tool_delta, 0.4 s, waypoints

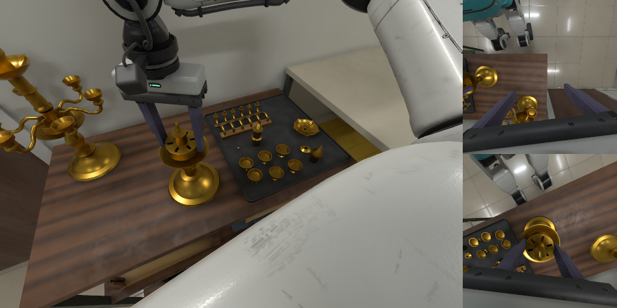R -107 299 269, 0 100 1, -99 0 14, 71. L -422 153 109, 0 100 0, -85 0 -53, 128. Base. Head -32 52. Camera 476, 0 78 62, 100 0 0

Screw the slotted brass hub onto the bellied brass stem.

R499499500500500602490 L500500500 B500500500 E500500
